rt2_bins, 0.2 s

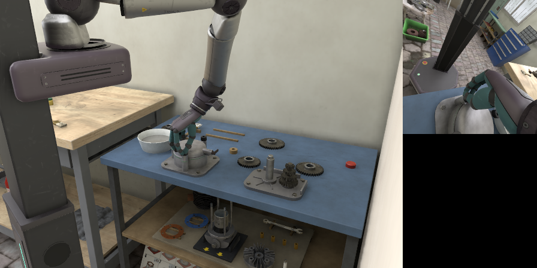R 373 26 88, 0 0 -100, -94 34 0, 0, tips 24 47 121, 24 58 125, 6 59 124, -9 40 61, -21 40 56. Base. Camera -254 -799 572, 60 70 -38, 76 -65 -1

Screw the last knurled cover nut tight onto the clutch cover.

0 128 128 133 128 128 128 255 128 125 129 128 129 128 128 129 128 128 128 128 128 128 128 128 128 128
